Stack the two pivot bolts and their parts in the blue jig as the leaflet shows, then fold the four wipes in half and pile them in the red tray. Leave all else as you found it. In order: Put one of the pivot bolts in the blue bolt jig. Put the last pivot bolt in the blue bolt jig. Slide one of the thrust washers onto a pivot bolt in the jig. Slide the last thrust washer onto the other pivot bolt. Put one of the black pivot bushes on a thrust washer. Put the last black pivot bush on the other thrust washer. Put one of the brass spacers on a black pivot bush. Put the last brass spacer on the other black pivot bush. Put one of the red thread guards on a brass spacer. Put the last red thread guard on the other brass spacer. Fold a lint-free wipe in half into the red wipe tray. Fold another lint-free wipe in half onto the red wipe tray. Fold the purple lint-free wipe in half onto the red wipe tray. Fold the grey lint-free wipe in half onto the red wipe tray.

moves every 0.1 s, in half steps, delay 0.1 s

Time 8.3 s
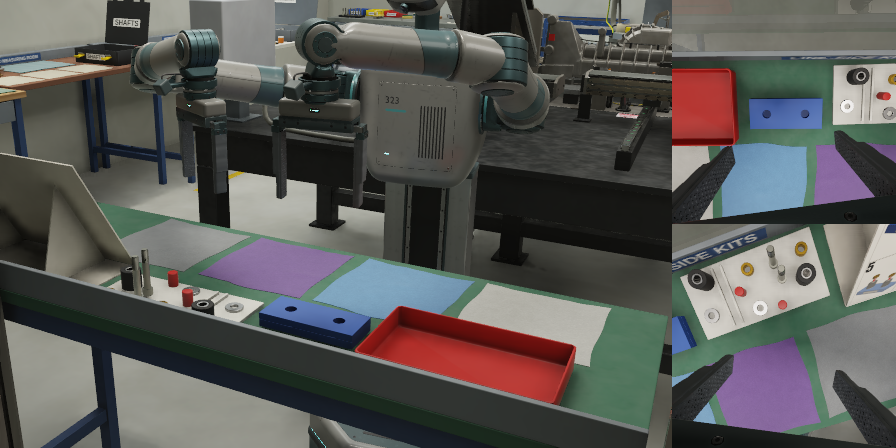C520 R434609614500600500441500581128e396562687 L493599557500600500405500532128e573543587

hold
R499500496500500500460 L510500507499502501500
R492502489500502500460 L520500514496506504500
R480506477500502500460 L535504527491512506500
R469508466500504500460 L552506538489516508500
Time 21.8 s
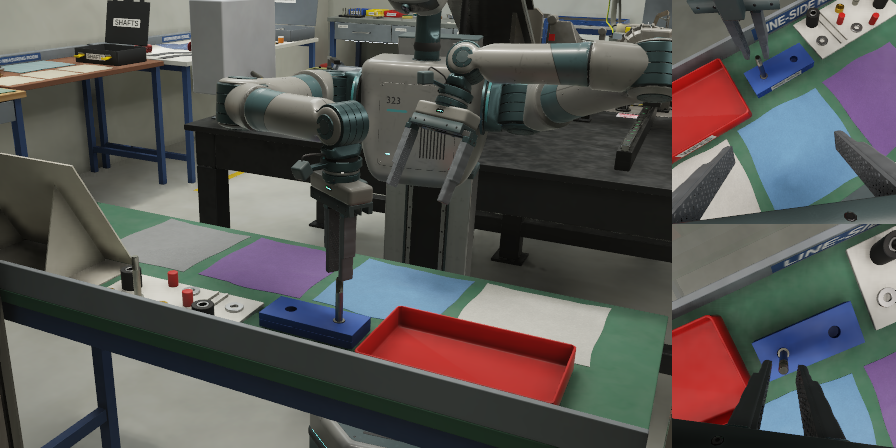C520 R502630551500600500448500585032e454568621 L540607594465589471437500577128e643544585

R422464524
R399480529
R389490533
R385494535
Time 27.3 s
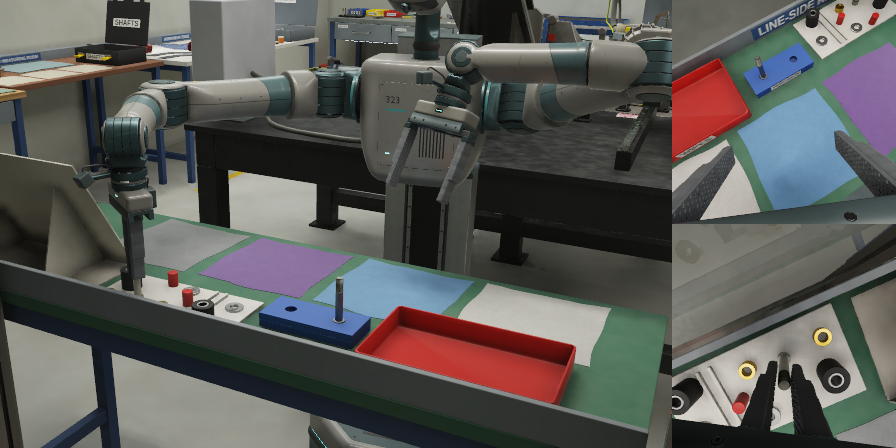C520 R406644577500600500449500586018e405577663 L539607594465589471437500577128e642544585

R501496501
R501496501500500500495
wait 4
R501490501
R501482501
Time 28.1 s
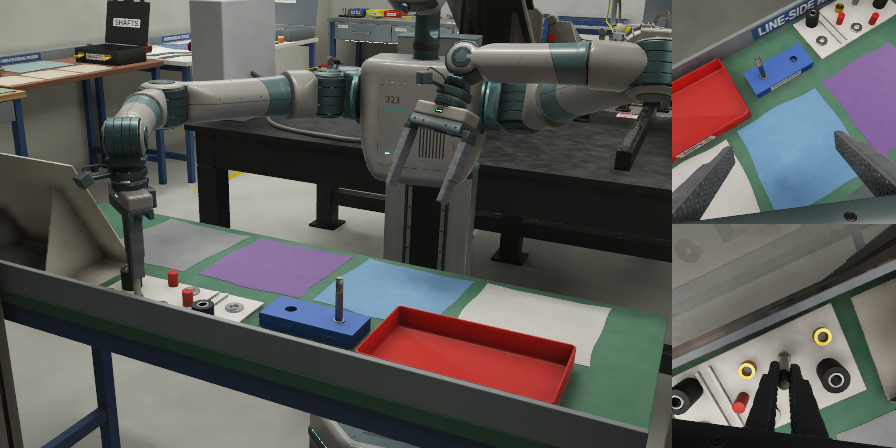C520 R406644577500600500449500586013e405577663 L539607594465589471437500577128e642544585

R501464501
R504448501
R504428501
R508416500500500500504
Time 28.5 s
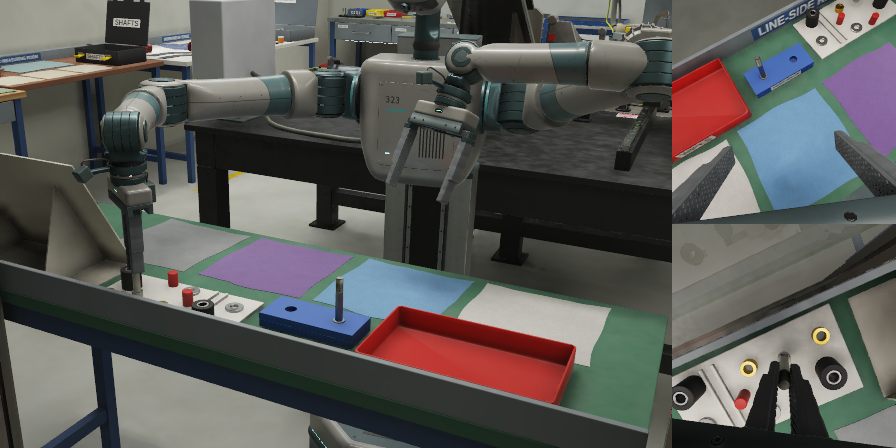C520 R406641577500600500449500586014e405576663 L539607594465589471437500577128e642544585

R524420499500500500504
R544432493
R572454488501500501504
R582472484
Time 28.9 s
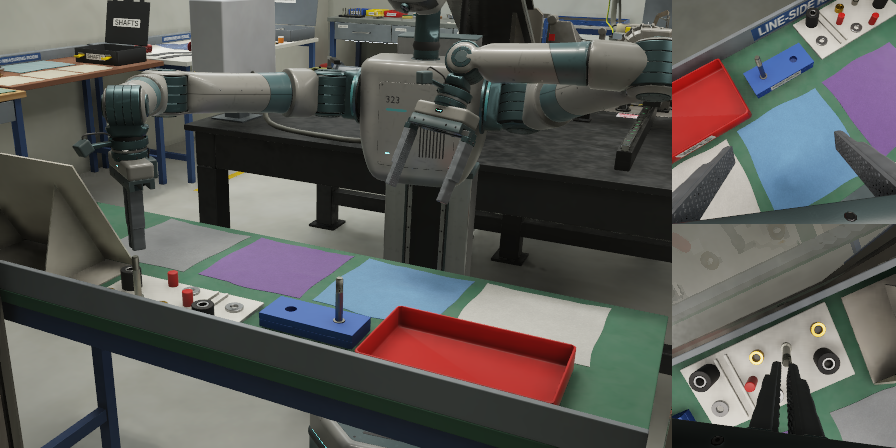C520 R409629577500600500449500586008e406570662 L539607595465589471437500577128e642544585

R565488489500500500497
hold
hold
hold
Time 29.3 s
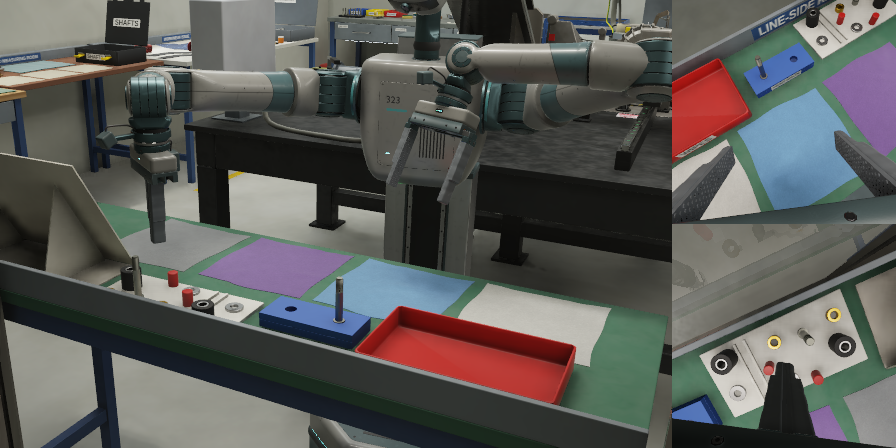C520 R419626575500600500449500586000e408569659 L539607594465589471437500577128e642544585

hold
R501498501500500500532
R497498503
R490498504
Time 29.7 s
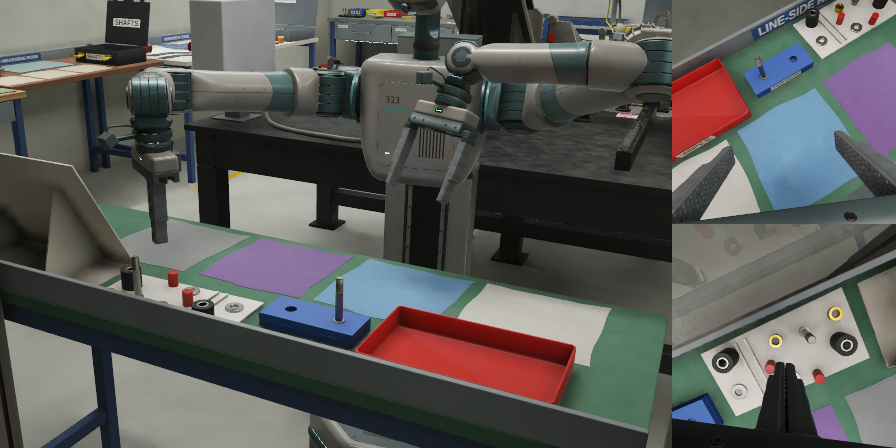C520 R419626575500600500449500586016e408569659 L539607594465589471437500577128e642544585

R479500507
R469502508
R460504511
R455506511
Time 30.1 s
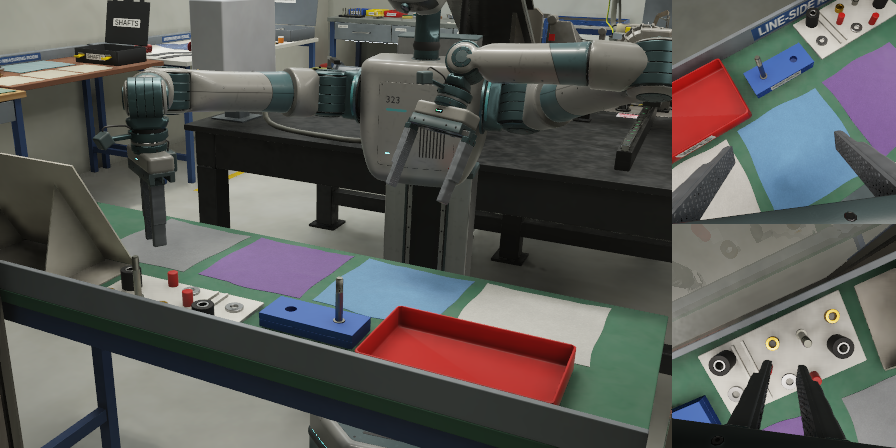C520 R416626575500600500449500586032e407569660 L539607594465589471437500577128e642544585

R452508511
R455512511
R465522510
R477532508
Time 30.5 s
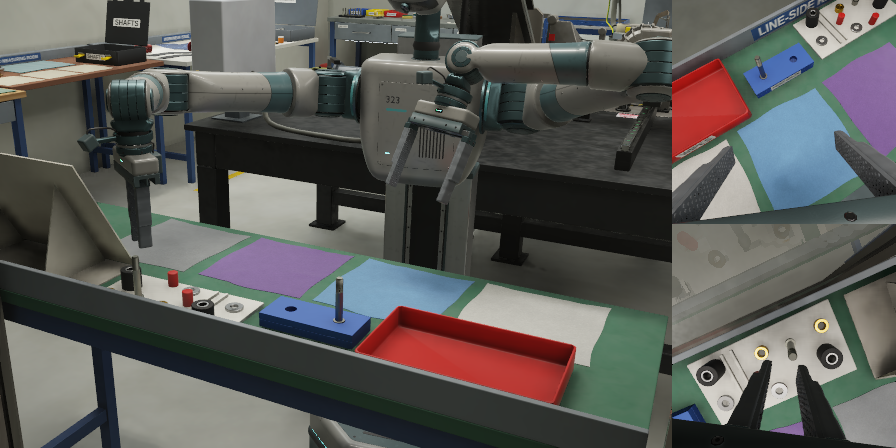C520 R409628577500600500449500586032e406570662 L539607594465589471437500577128e642544585

R489542506500498500500
R497550503
R501554501
R501554501
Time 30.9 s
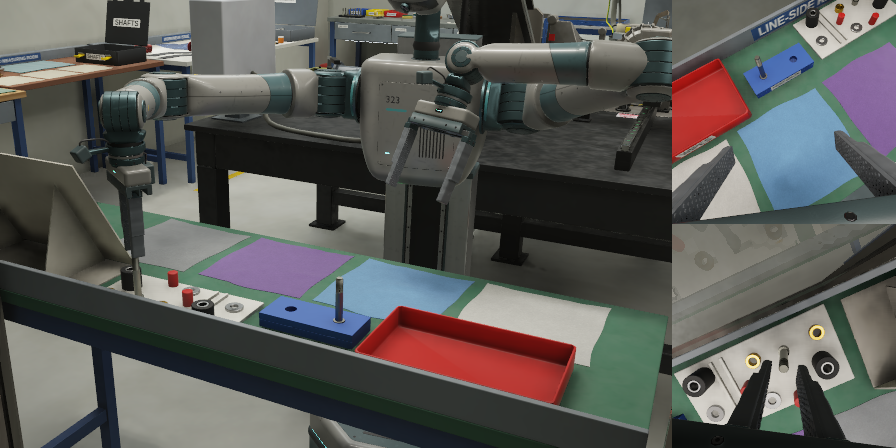C520 R406634577500600500448500586032e405573663 L539607594465589471437500577128e642544585

R501550501
R501544501
R501534501
R501524501
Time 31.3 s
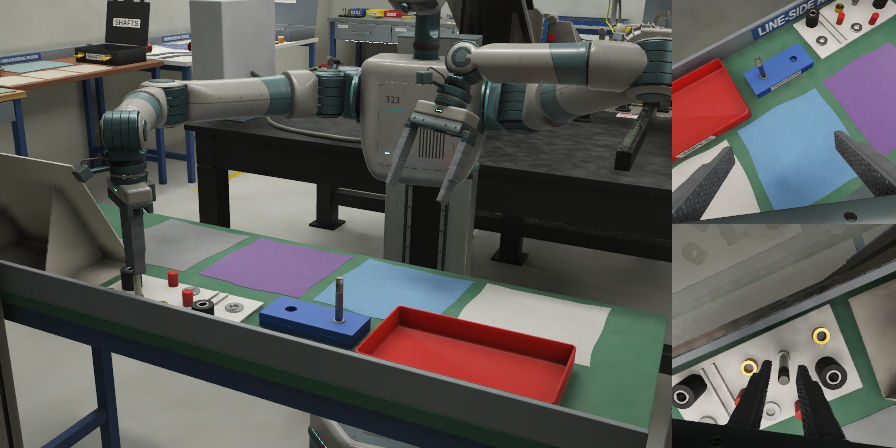C520 R406642577500600500448500585032e405577663 L539607594465589471437500577128e642544585

R501512501
hold
hold
hold
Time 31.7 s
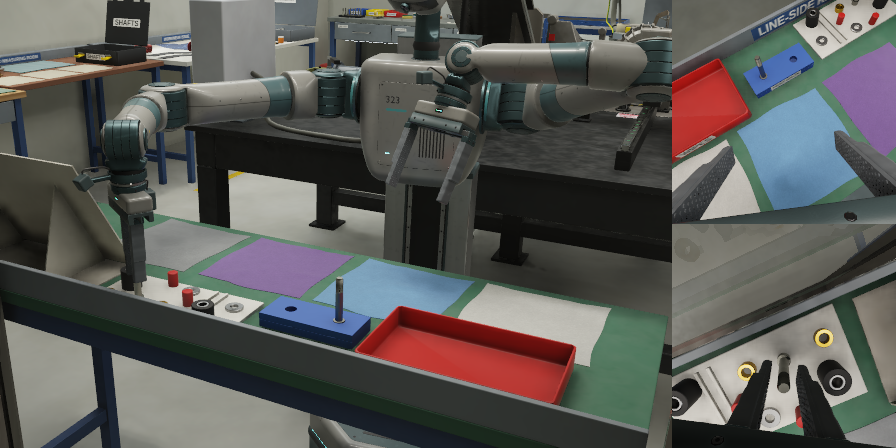C520 R406645577500600500448500585032e405579663 L539607594465589471437500577128e642544585

R503498503499500501468
hold
hold
R501498501
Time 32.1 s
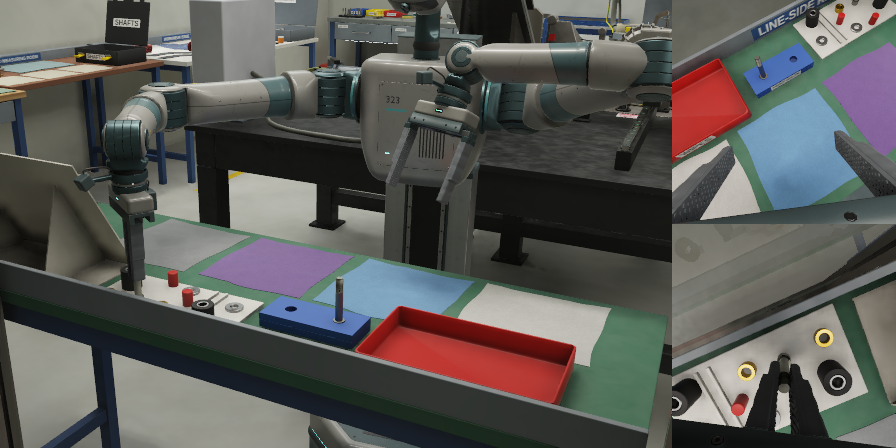C520 R406645577500600500448500585013e405579663 L539607594465589471437500577128e642544585

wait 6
R501494501
R501490501
R501484501
R501480501
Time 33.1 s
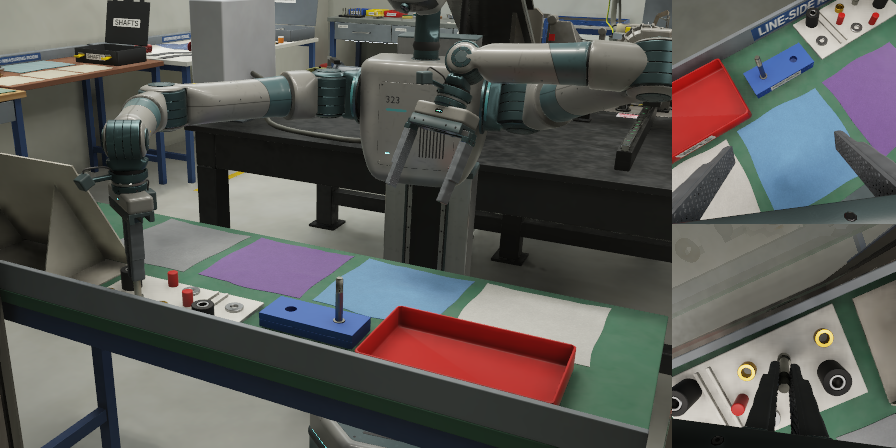C520 R406645577500600500448500585013e405579663 L539607594465589471437500577128e642544585

R503476503
R503476503
R501478501
R501482501
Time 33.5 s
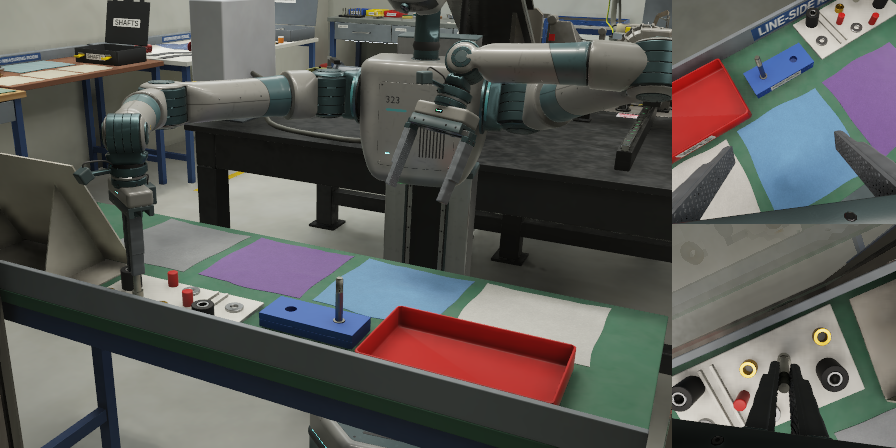C520 R406642577500600500448500585013e405577663 L539607594465589471437500577128e642544585

hold
hold
R503494503
hold
hold
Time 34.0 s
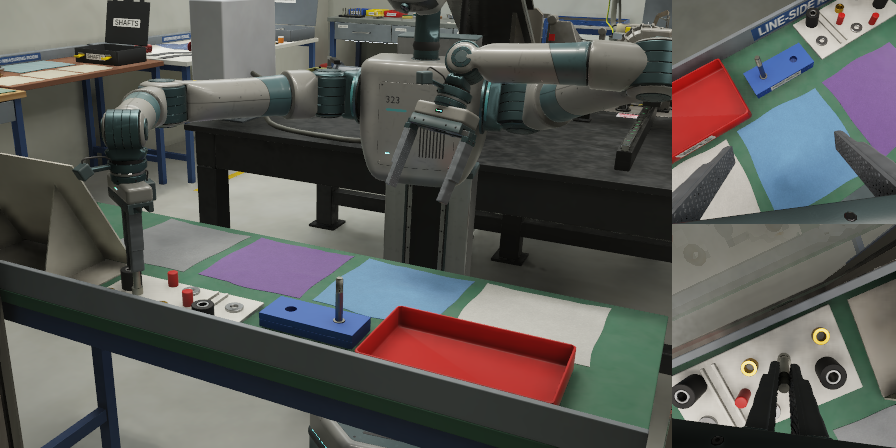C520 R406641577500600500448500585013e405577663 L539607594465589471437500577128e642544585

R501496501
R501496501
R501492501
R501484501
R501470501
R504458501
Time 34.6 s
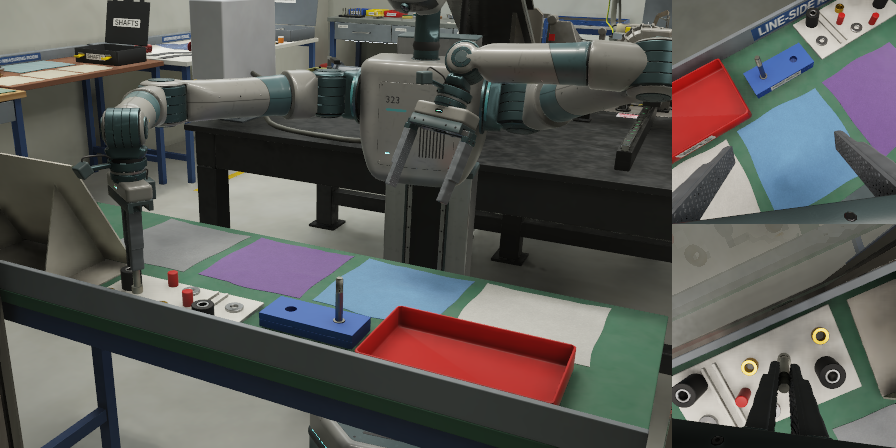C520 R406640577500600500448500585013e405576663 L539607594465589471437500577128e642544585

R508446500
R517442500
R537450495
R557464492
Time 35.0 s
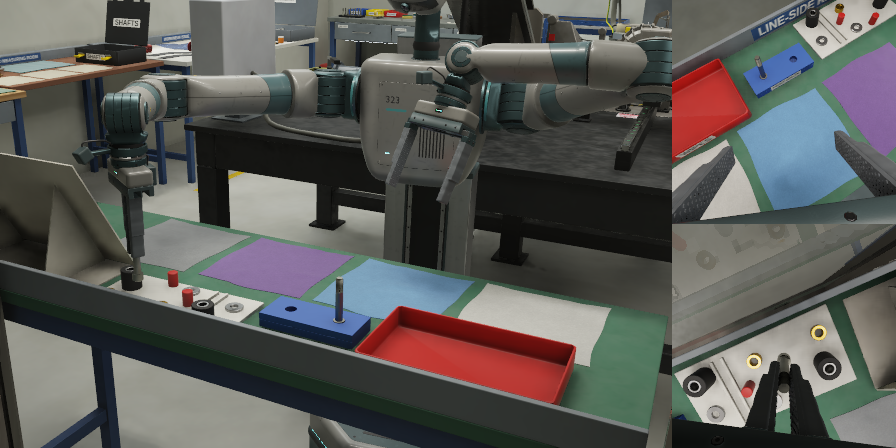C520 R407632577500600500448500585013e405573663 L539607594465589471437500577128e642544585

R579478486
R593488484
R602494481501500499500e527494462
R605496481e530492459
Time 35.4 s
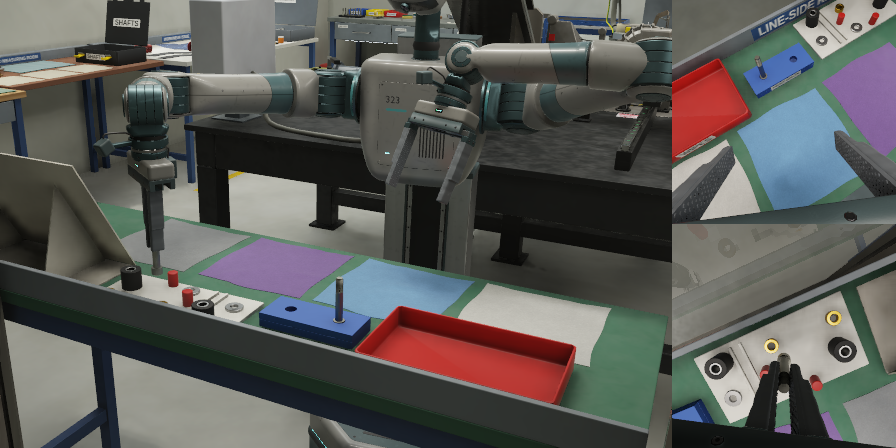C520 R418629575499600500448500585013e407571660 L539607594465589471437500577128e642544585

R605496481
R605496481
R605496481
R605496481
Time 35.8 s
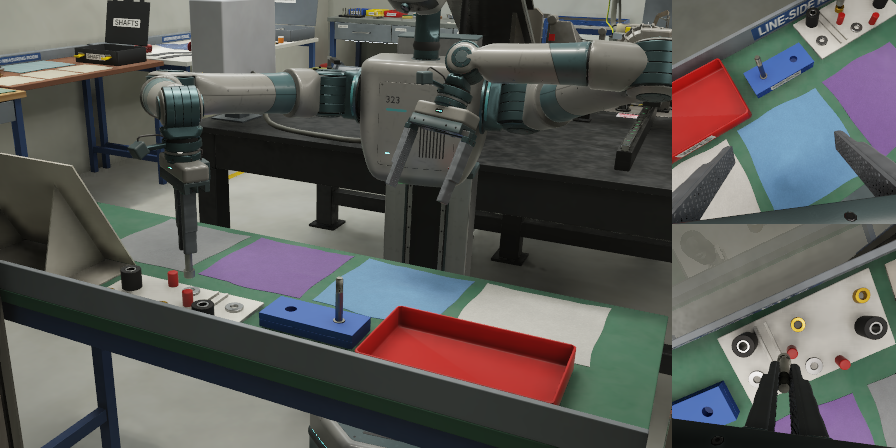C520 R434629571500600500448500586013e411570654 L539607594465589471437500577128e642544585

R606498482
R606498482
R605498481
R605496481
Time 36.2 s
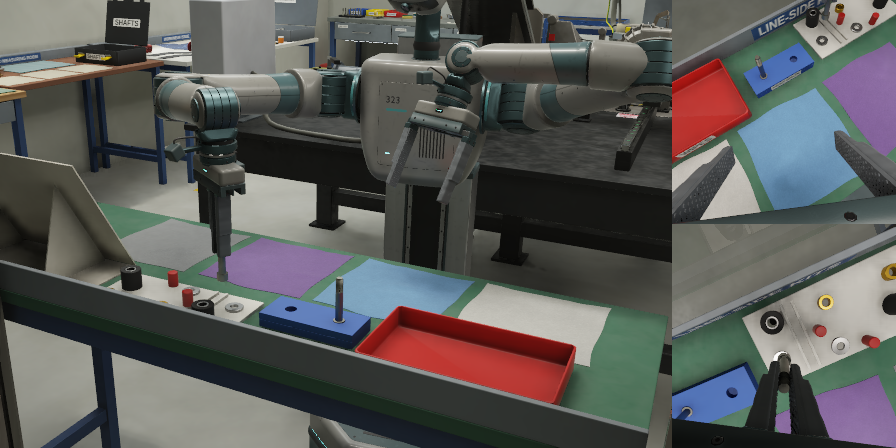C520 R451629568500600500448500585013e417570648 L539607594465589471437500577128e642544585

R605496481
R603496482
R601498482
R596500484
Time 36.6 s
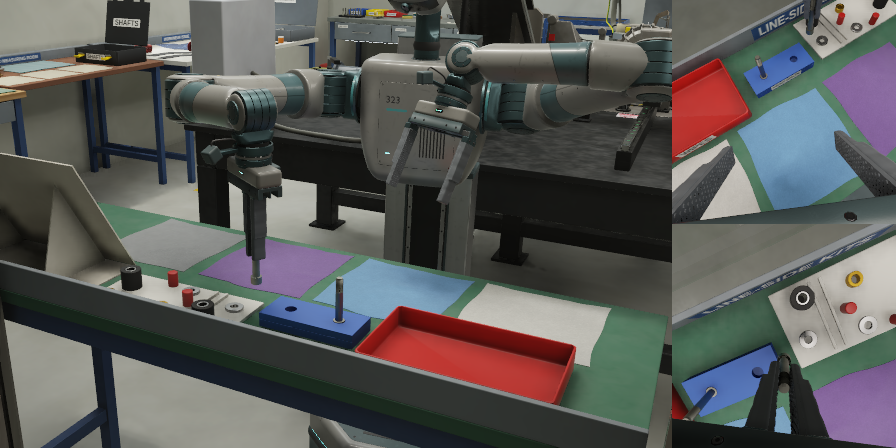C520 R467629565500600500448500585013e424570640 L539607594465589471437500577128e642544585

R582508486
R565520489
R540532495
R521540499
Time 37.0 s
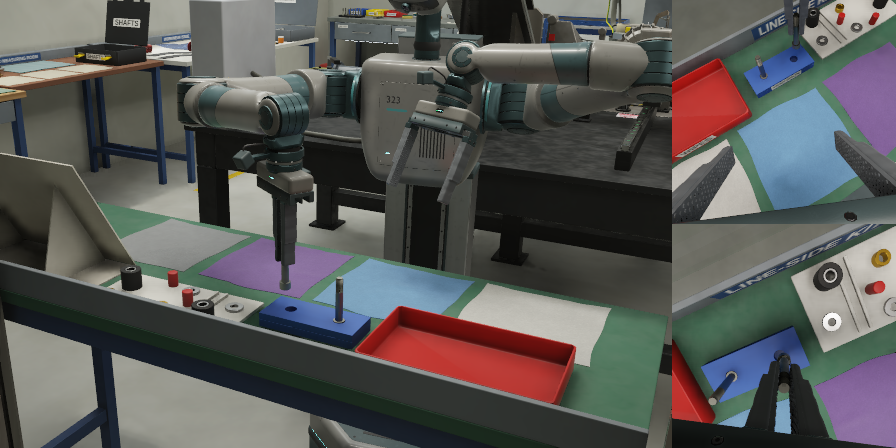C520 R479631562500600500448500585013e432570634 L539607594465589471437500577128e642544585

R507534501
R503526503
R500514503
R500506503
